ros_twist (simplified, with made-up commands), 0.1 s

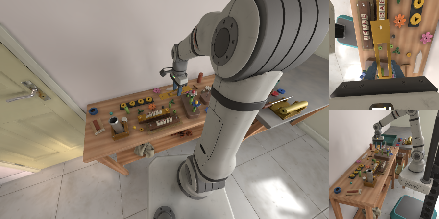R 489 36 186, 1 -1 -100, 94 35 0, 41. Base. Camera -2 145 647, 61 -4 -79, -7 -100 0

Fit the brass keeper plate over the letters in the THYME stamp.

twist: {linear: {x: -0.159, y: 0.111, z: -0.125}, angular: {x: 0.05, y: -0.07, z: -0.17}}
gripper: {position: 0.033}
cmd_vel: {linear: {x: 0.000, y: 0.000}, angular: {z: 0.00}}
